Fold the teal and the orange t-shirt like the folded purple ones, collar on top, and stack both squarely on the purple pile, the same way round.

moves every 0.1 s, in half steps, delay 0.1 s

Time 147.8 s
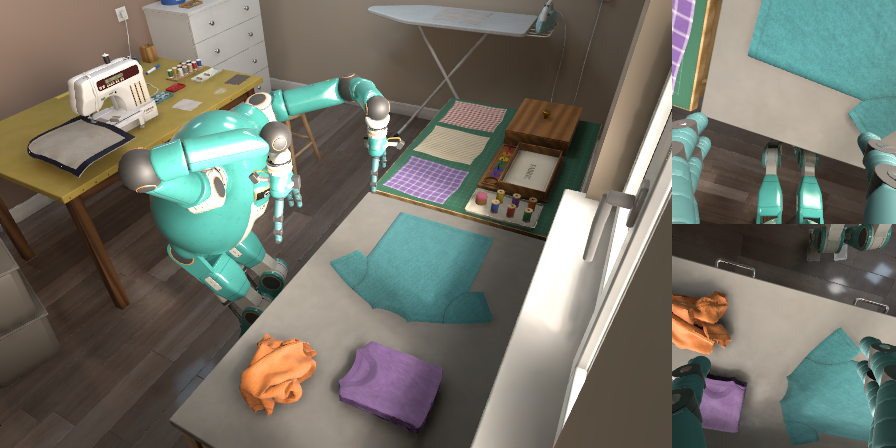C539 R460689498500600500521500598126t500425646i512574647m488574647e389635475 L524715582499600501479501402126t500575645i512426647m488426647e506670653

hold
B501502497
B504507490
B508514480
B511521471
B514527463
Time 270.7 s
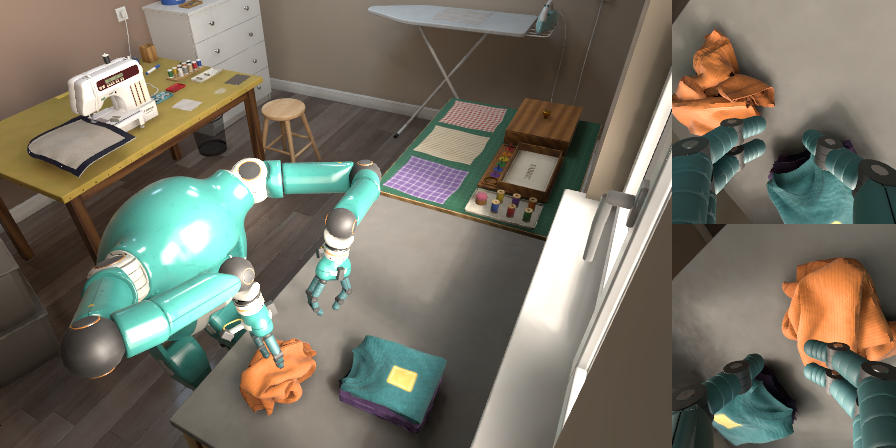C539 R455726419521597486448524582035t500474646i512525647m488525647e398651370 L484731459478595478586530542032t500525646i512476647m488476647e513690543

R486504504506512508500t500501500i500499500m500499500 L492510492506482526500t500499500
R488504504506512508500 L492512490506482528500
R488506504506512508500 L490514488504482528500
R488506504506512508500 L490516488504482528500
R488506504506512506500 L492514488506482526500
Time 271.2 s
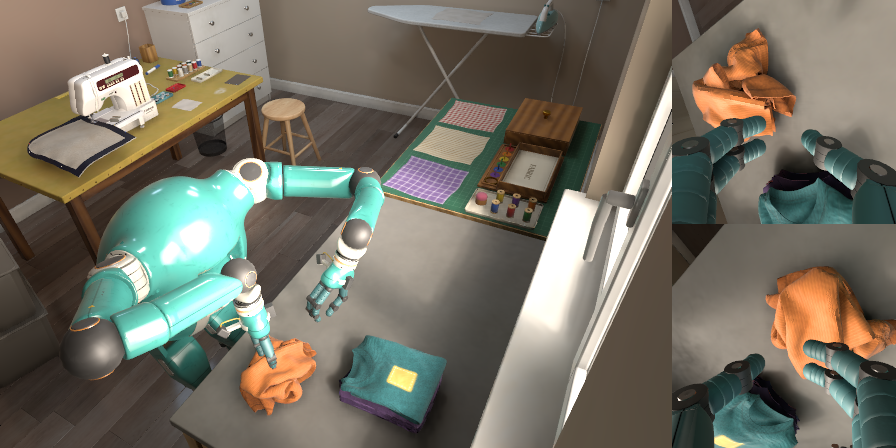C539 R451727420512599490458514589033t500475645i512525647m488524647e398651370 L481735456457587476565548559031t500524646i512476647m488476646e512697543

R490506506508512506500 L490516486506482526500
R490506506508512508500 L490516486506482528500i500501500m500501500
R492506506506512508500e502494502 L490518486506480528500
R492506508506512508500e504496502 L490516486506480526500
R492508508506512506500 L490518486506482528500
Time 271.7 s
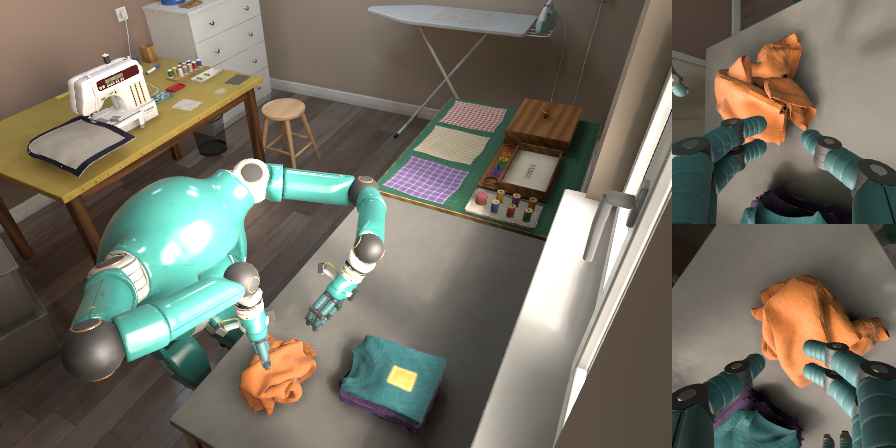C539 R448728422505600496467506594033t500475645i512525647m488524647e399651370 L478739452441575472540558571030t500524646i512477647m488477646e511704542

R492510508506512506500 L490518484504482526500
R494508506506510506500 L492516488504486522500
R496504504504506504500 L494510492504490516500
R498502502502504502500 L496506496502494508500
hold
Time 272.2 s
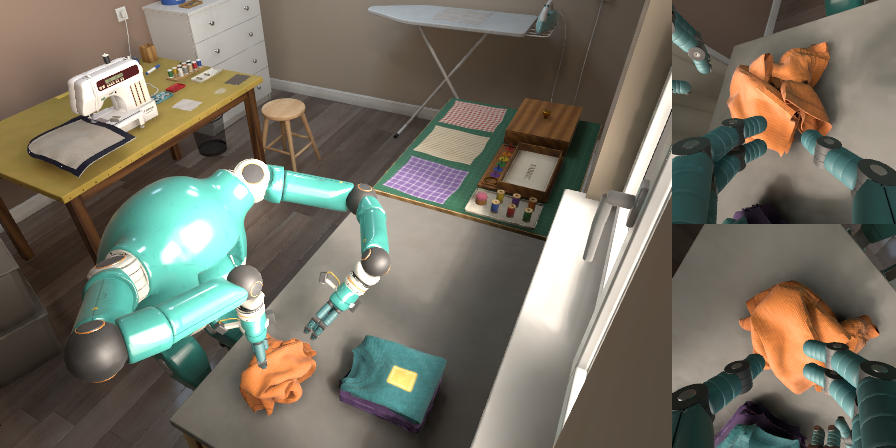C539 R447730424500600500475500597033t500475645i512525647m488524647e399653370 L476742449432565467521561577030t500524646i512477647m488477646e510710542

hold
hold
L504504496496500496500
L508508494492500492500
L512512492488500488500
L514516488484498484500
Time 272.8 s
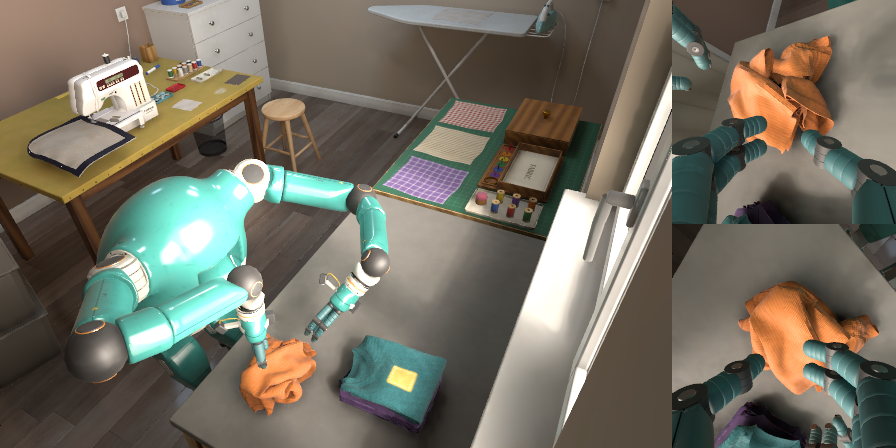C539 R447730424500600500475500597033t500475645i512525647m488524647e399653370 L477743448434566464523563574030t500524646i512477647m488477646e510710543

L514520486482498482500
L512520488482498482500
L508520488482498482500
L504520488484498482500
L500524488488498486500
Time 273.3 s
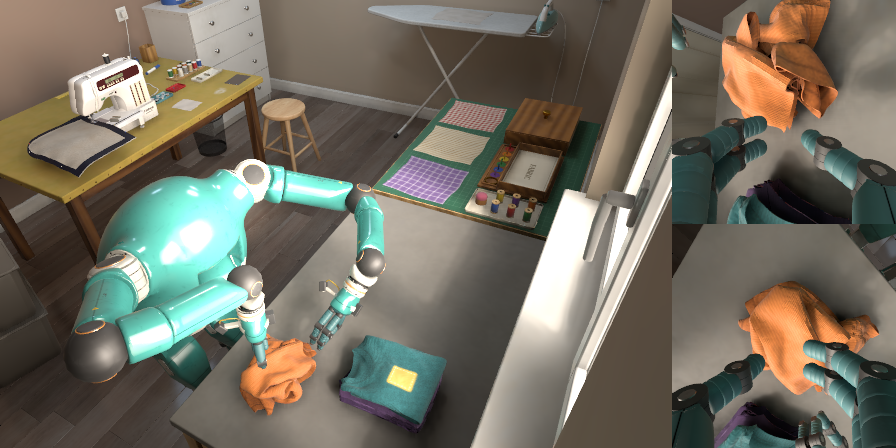C539 R447730424500600500475500597033t500475645i512525647m488524647e399653370 L480749444446570452533569564030t500524646i512477647m488477646e509713547

L496524488494500492500
L494526486498500498500
L494528486
L494522486
L492514486
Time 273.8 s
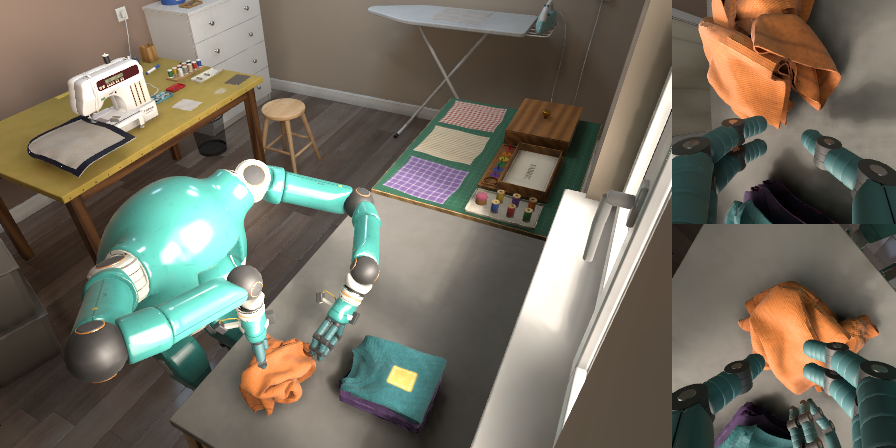C539 R447730424500600500475500597033t500475645i512525647m488524647e399653370 L479756441450570449536570561030t500524646i512477647m488477646e508716545

L490508484
L486504484
L484502482
L482502482
L478500482
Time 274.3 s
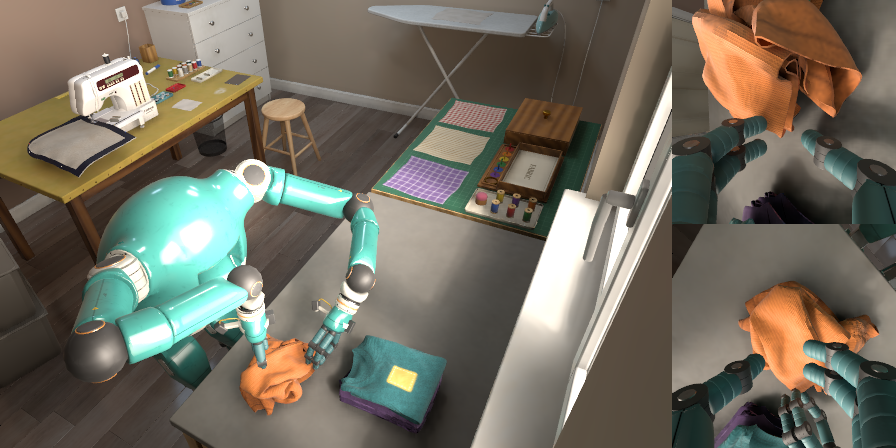C539 R447730424500600500475500597033t500475645i512525647m488524647e399653370 L476757436450570449536570561030t500524646i512477647m488477646e507717540

L478500482
L480500484
L484500488
L492500494
hold
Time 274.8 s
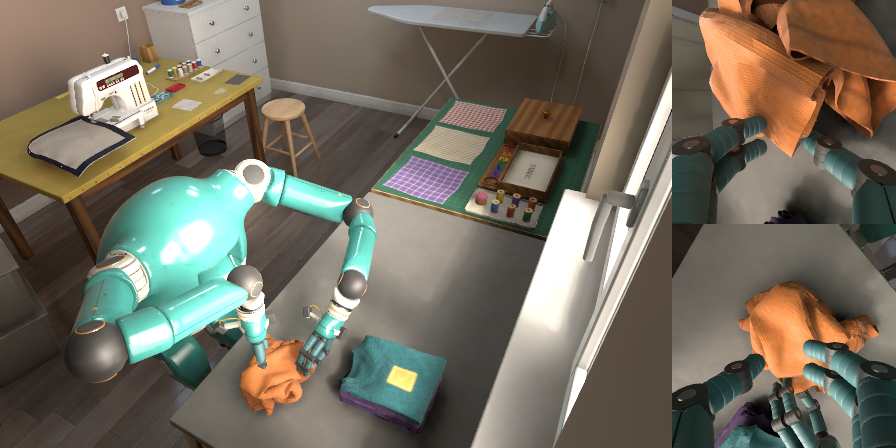C539 R447730424500600500475500597033t500475645i512525647m488524647e399653370 L471757432450570449536570561030t500524646i512477647m488477646e507718536

L500500500
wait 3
L496500500
L492500500
L488500500
L490500502
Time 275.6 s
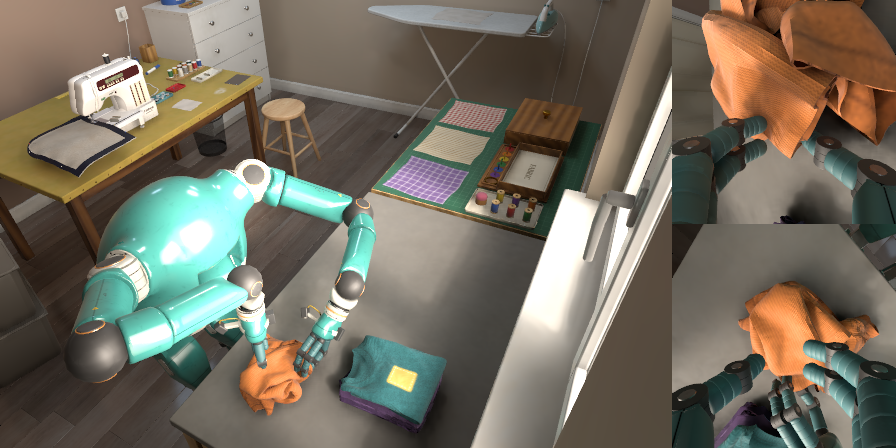C539 R447730424500600500475500597033t500475645i512525647m488524647e399653370 L470757432450570449536570561030t500524646i512477647m488477646e507718536

L494500500
hold
hold
L500500500
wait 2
Lt500497500i500503500m500503500
Lt500492498i500505499m500505499
Lt500486495i500510497m500510497
Lt500484494i500513496m500512496
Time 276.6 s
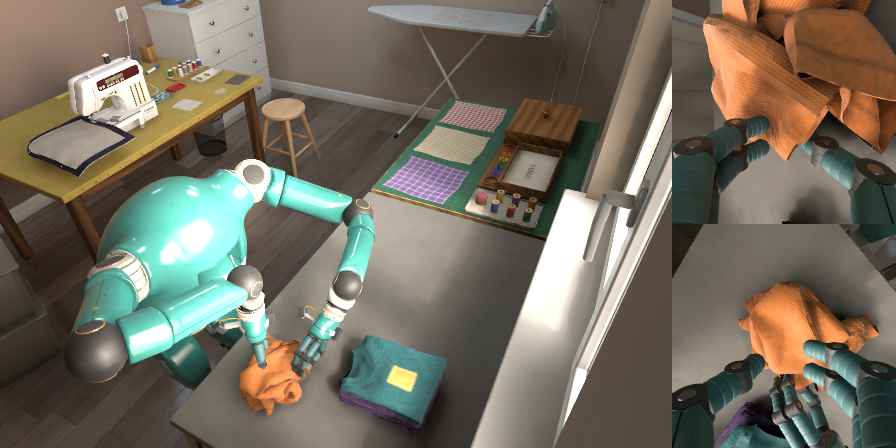C539 R447730424500600500475500597033t500475645i512525647m488524647e399653370 L468757432450570449536570561017t500517644i512482646m488482645e507718536

Lt500487495i500511497m500511497
L500500502t500491497i500508498m500508498
Lt500493498i500507498m500507499
Lt500493498i500507498m500507498
L500498500t500491496i500509497m500509497
Lt500488495i500511496m500511496
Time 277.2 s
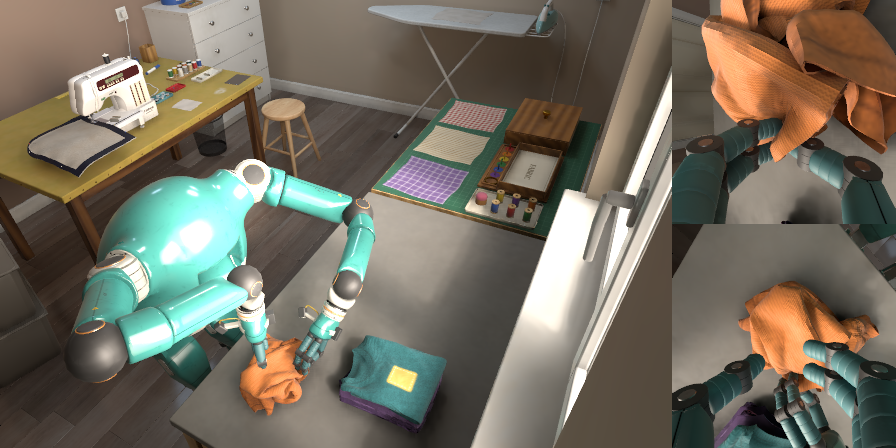C539 R447730424500600500475500597033t500475645i512525647m488524647e399653370 L468757432450570449536570561000t500506641i512491644m488492644e507718536

Li500511496
Lt500488494i500511496m500510496
Lt500487493i500512495m500511495
L500500502m500512495
Li500512495
hold
hold
Lt500486493i500512495
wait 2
L500494498i500513495m500512495
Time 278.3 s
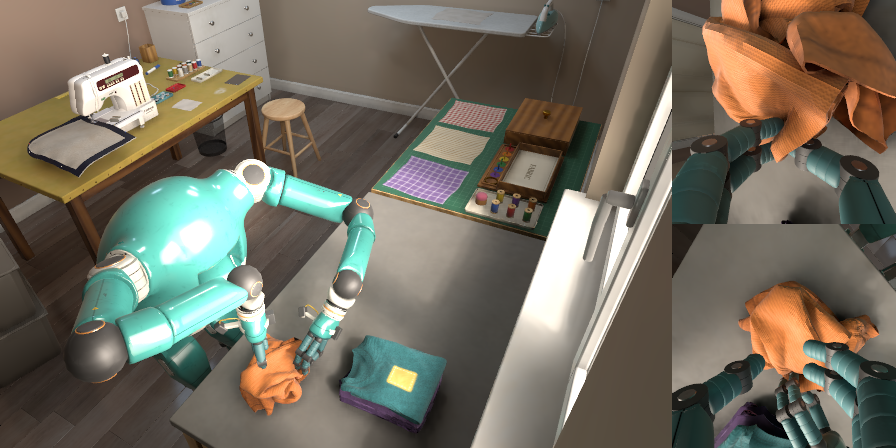C539 R447730424500600500475500597033t500475645i512525647m488524647e399653370 L468757433450570449536570561000t500505642i512492645m488492645e507718536

L502486496i500513494
L504480496m500513494
L506476496t500485492i500513494
L506474494
L508472492
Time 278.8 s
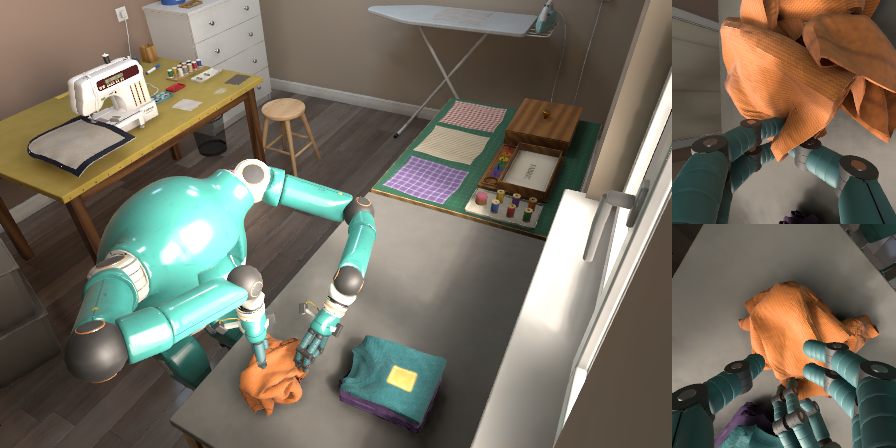C539 R447730424500600500475500597033t500475645i512525647m488524647e399653370 L469752432450570449536570561000t500505642i512492645m488492645e507716536

L508474492i500514494
L508474492
L508474492
L510474492
L510476492
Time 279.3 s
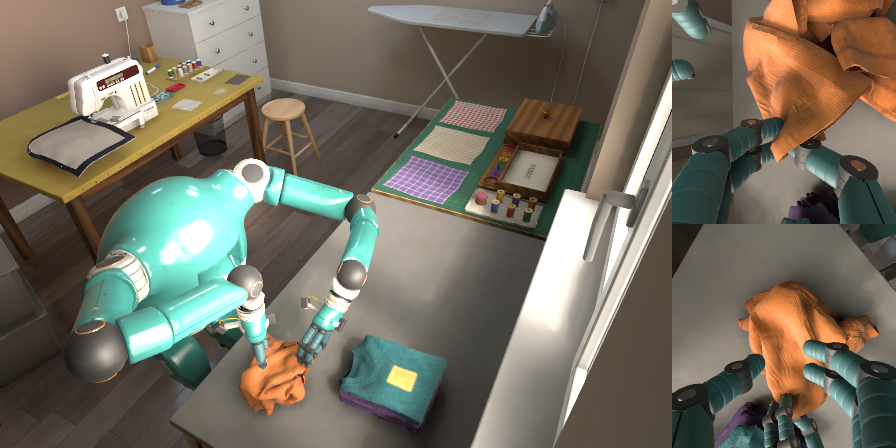C539 R447730424500600500475500597033t500475645i512525647m488524647e399653370 L472745429450570449536570561000t500505642i512492645m488492645e509712533

L510478490
L512476490
L512476490
L510482492
L506488494
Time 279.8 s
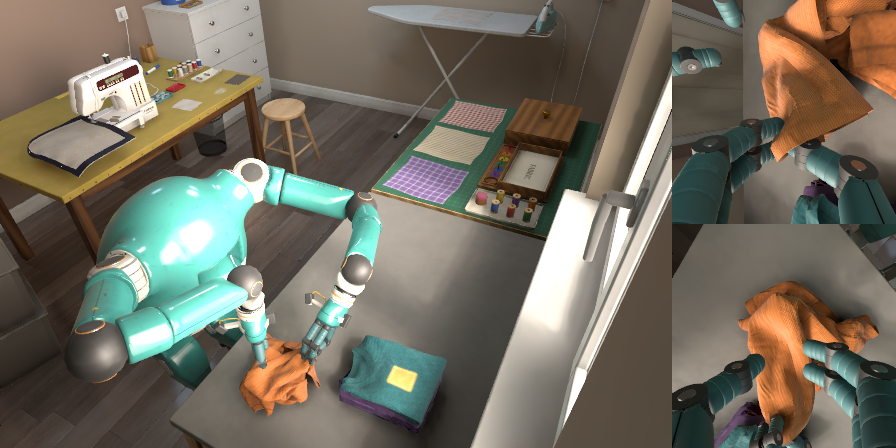C539 R447730424500600500475500597033t500475645i512525647m488524647e399653370 L475739427450570449536570561000t500505642i512492645m488492645e509709530

L504492496
hold
hold
hold
hold
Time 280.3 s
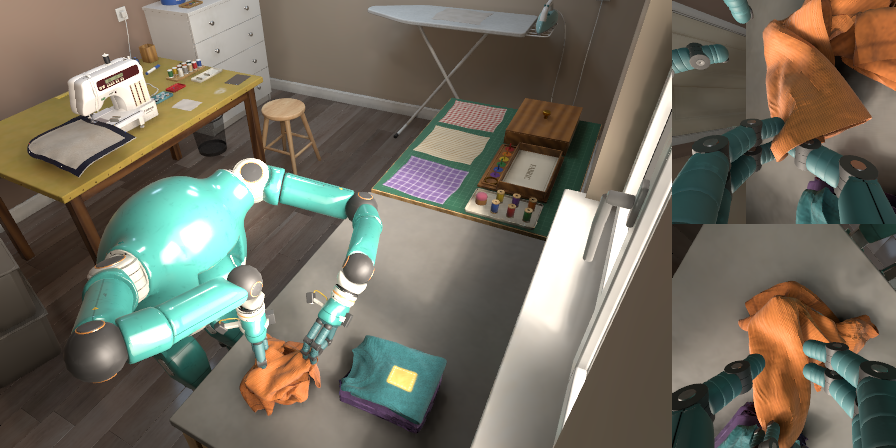C539 R447730424500600500475500597033t500475645i512525647m488524647e399653370 L475738426450570449536570561000t500505642i512492645m488492645e509708530

hold
hold
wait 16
R486496488502496500500 L496492500
R470492474506494498500t500499500i500501500m500501500 L494482498
R455486457508492494500 L490470498
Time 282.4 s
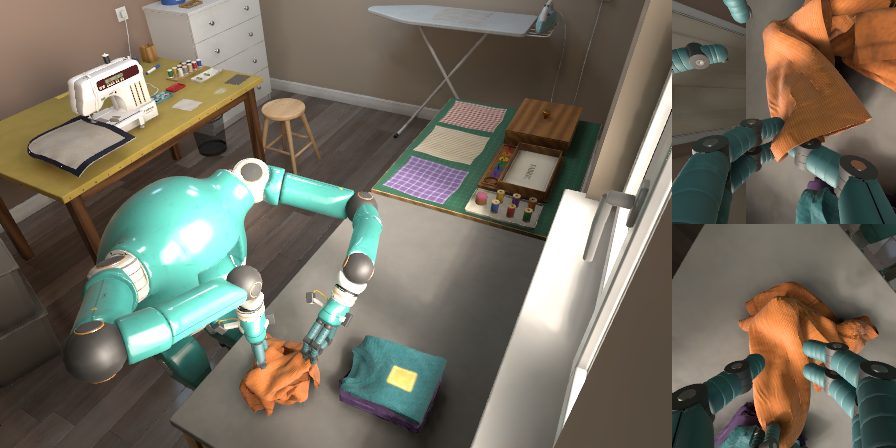C539 R445730422500600501473499596033t500475645i512525647m488524647e394654367 L475737426450570449536570561000t500505642i512492645m488492645e510707529

R447482449508490492500t500498500i500502500m500502500 L486460498
R447480447510488492500 L486454500
R451482451510486494500t500498500i500502500m500502500 L488454502
R461484457510486494500 L488452502
R470482464510488492500 L486448504
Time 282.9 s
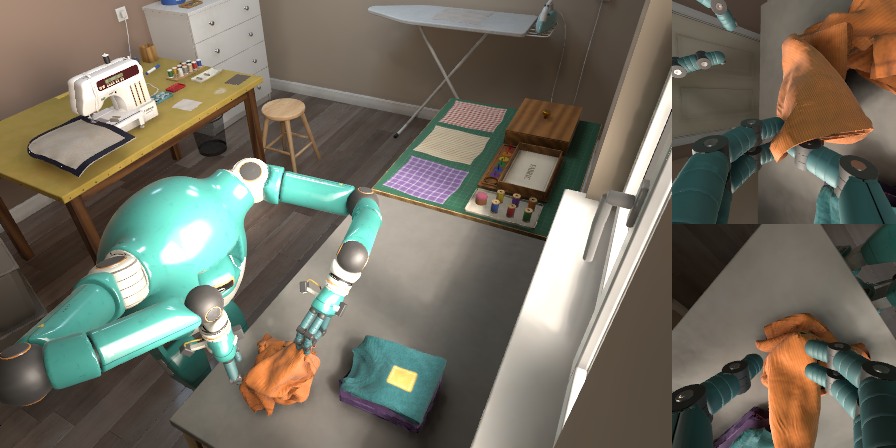C539 R432725409507599510463493593037t500472646i512527647m488527647e364659363 L472726426450570449536570561000t500505642i512492645m488492645e511701528

R480482470510488490500 L486446504496500500500
R486482476510488488500 L486446506494498502500
R492484480510488488500 L484442510492496502500
R492484480512488486500 L482440512492496502500
R492484480512486484500 L482436514490498502500
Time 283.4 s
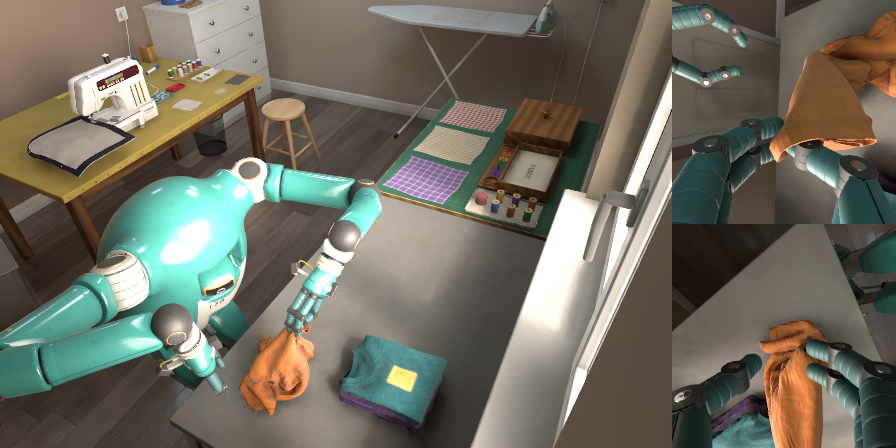C539 R428721403514597520453489587039t500472646i512527647m488527647e350662365 L468712427451568446535573559000t500505642i512492645m488492645e511695529

R492484482512486484500 L482436516490498502500
R496484486512488486500 L484434516492496504500
R496484488512488486500 L486434516492496504500
R496486490510488486500 L490434518490496502500
R496488492510488484500t500499500i500501500m500501500 L492436518490496502500
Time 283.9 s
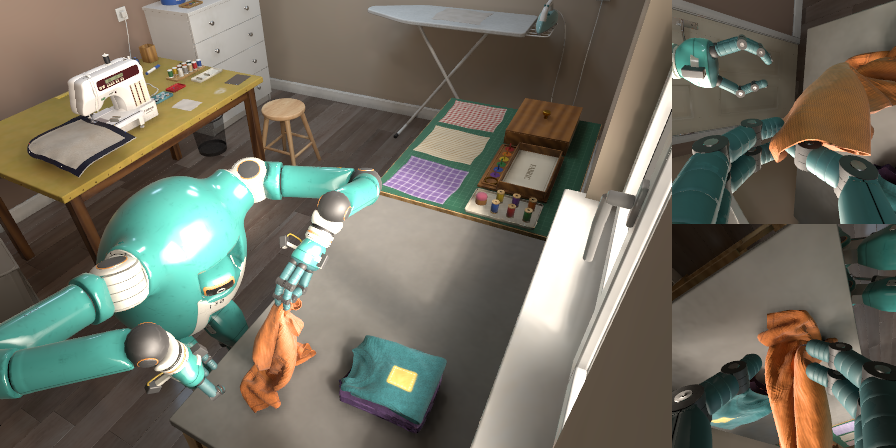C539 R426716398525590535440487579039t500472646i512527647m488527647e337665369 L464693432451562438531579554000t500505642i512492645m488492645e512687533

R498488496510488484500 L494436518492496502500e500460518
R500488498510490486500t500499500e482514506 L498436516492498504500e500452526
R502488500508494486500t500499500m500501500 L502438518490498504500e498456530
R502490502508494486500t500499500i500501500m500501500 L502438520490498502500e496460528
R502490502508494486500 L502436522492496502500e496464528
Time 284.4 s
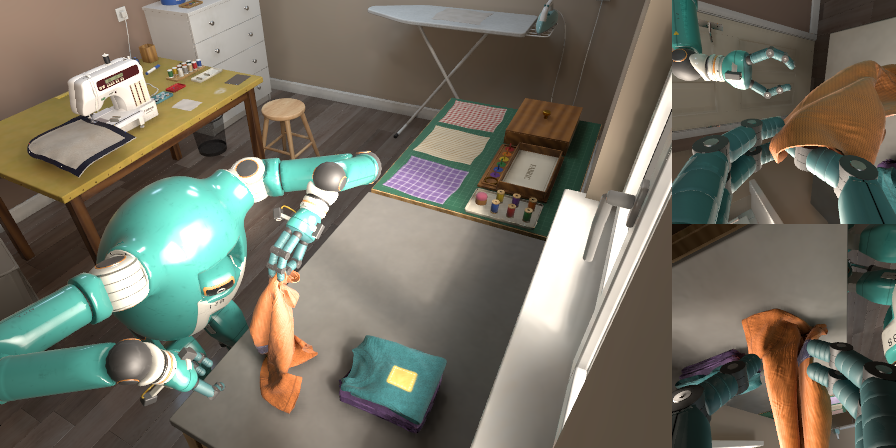C539 R426712398534583545431489572041t500471646i512528647m488528647e332668372 L463676436452555431527584548000t500505642i512492645m488492645e512676540

R504490502508494484500t500499500i500501500m500501500 L502438524492496504500e494466526
R504492504508494486500 L504440524492498504500e494472526
R506490504508494486500t500499500i500501500m500501500 L504436526490498502500e494474528
R506492504508494486500 L506438526490496502500e494478528
R506494506508494486500t500499500i500501500m500501500 L506440526492496504500e492476524
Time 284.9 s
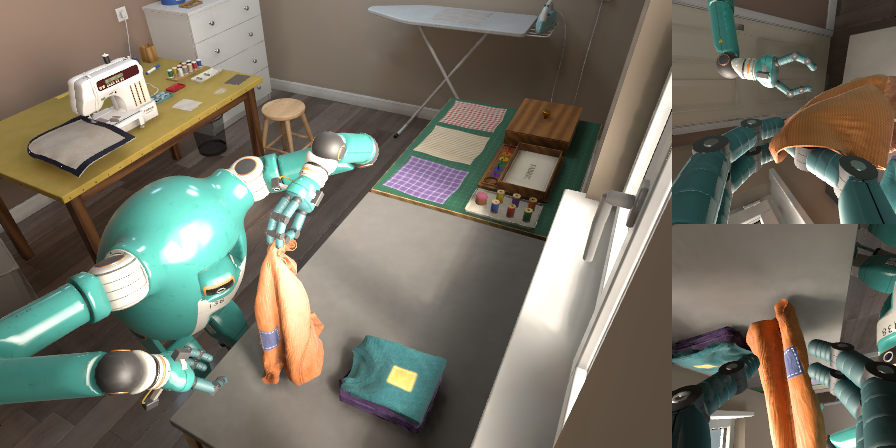C539 R427710399541575552426493567043t500470646i512529647m488529647e329669373 L464660442453549426525587542000t500505642i512492645m488492645e511669546

R506490506508496486500i500501500m500501500 L504436524492498504500e492476520
R506492506508496486500t500498500i500502500m500502500 L504440524494498502500e492476516
R508492510508496488500 L506440522e488466520
R510492512508498490500i500502500m500502500 L508438522498500500500e484456516
R512492516508498490500 L510438522e488466506
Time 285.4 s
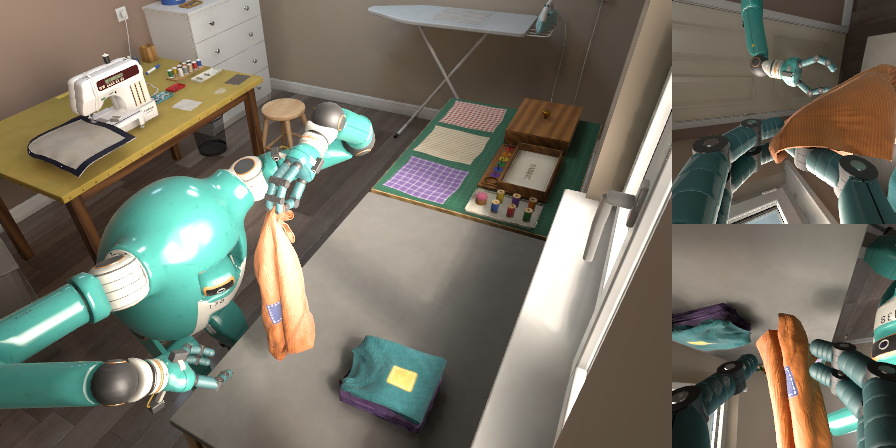C539 R430707401547564560423498563046t500468646i512531647m488531647e328672374 L466642449454543422522590538000t500505642i512492645m488492645e507660553

R516490520508498490500t500499500 L514438522
R518492522508498492500i500501500m500501500 L516440520
R516494522508500492500t500499500m500501500 L514440520
R514494520508500492500t500499500i500501500 L510450516
R510496514506500494500 L508466512
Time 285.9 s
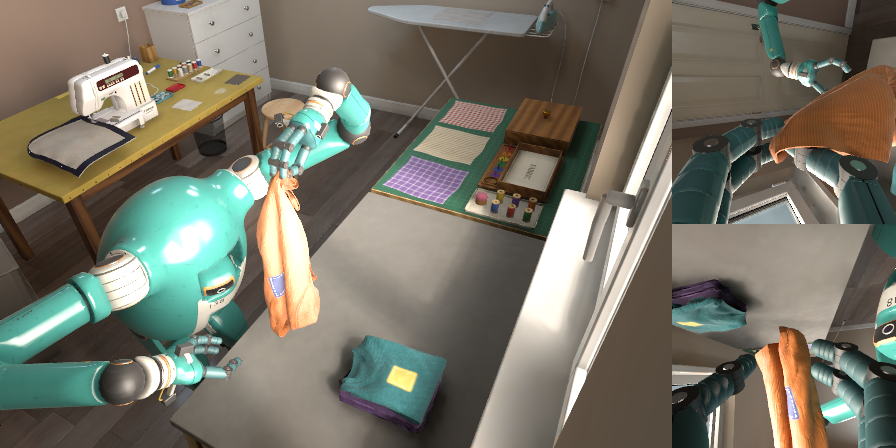C539 R433705406551556565422499562048t500467646i512532647m488532647e329671373 L469627454454543422522590537000t500505642i512492645m488492645e505654552

L506482506
R502500502
hold
hold
hold
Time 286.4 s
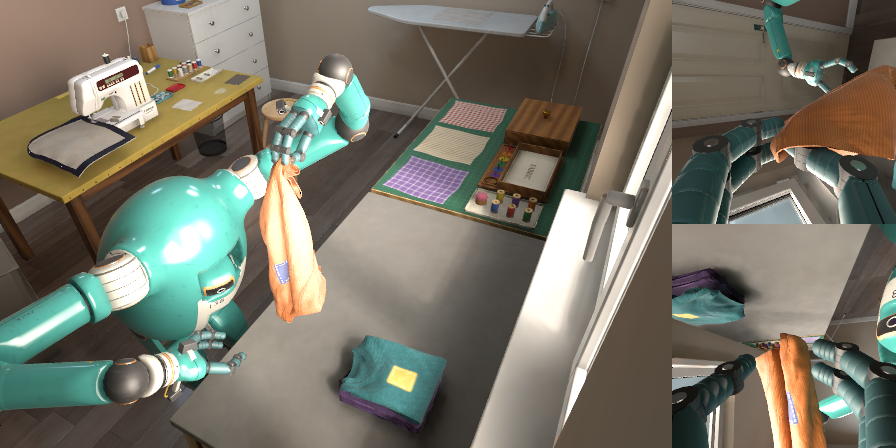C539 R435704408553553566422500562049t500466646i512533647m488533647e330671372 L470622456454543422522590537000t500505642i512492645m488492645e505652551

hold
hold
hold
hold
hold
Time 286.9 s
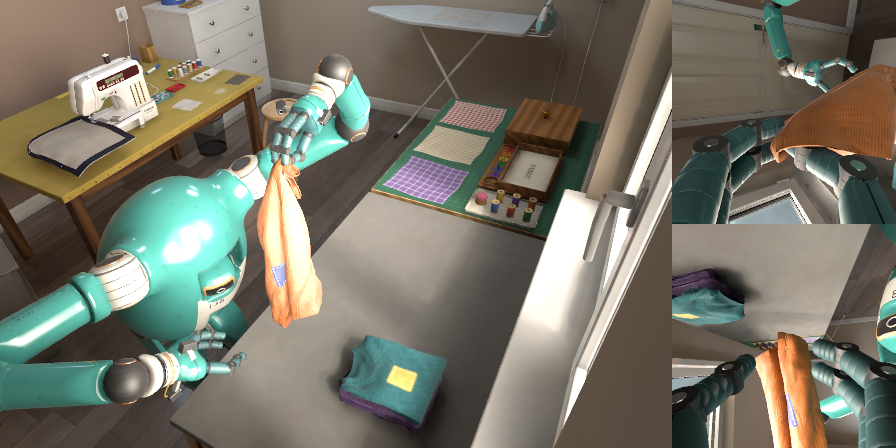C539 R435704408553553566422500562049t500466646i512533647m488533647e330671372 L470622456454543422522590537000t500505642i512492645m488492645e505652551

hold
hold
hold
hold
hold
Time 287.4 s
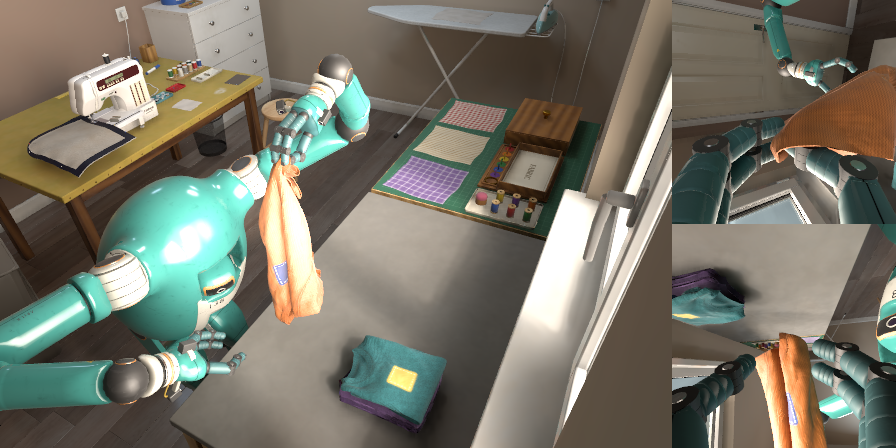C539 R435704408553553566422500562049t500466646i512533647m488533647e330671372 L470622456454543422522590537000t500505642i512492645m488492645e505652551

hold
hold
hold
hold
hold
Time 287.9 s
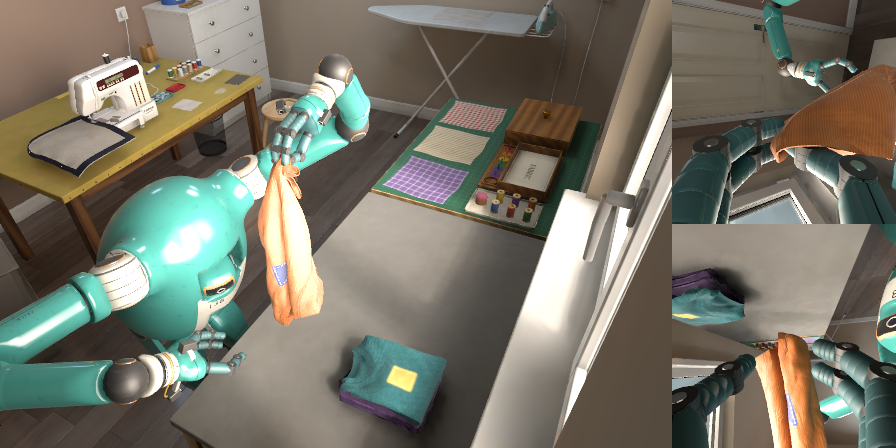C539 R435704408553553566422500562049t500466646i512533647m488533647e330671372 L470622456454543422522590537000t500505642i512492645m488492645e505652551

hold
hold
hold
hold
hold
